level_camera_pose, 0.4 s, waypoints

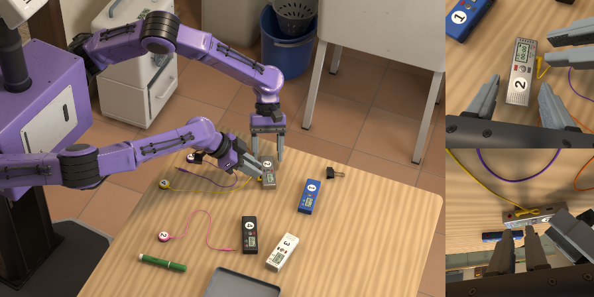R 117 1474 1301, 73 69 3, -4 0 100, 19. L 153 1493 1364, 3 84 -55, -100 1 -5, 58. Camera 1530, 1 73 68, 100 -2 0
R529869575573569503496500600019 L538873591503584445400501495058

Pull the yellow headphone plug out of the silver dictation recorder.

L538868592503577436400500496061
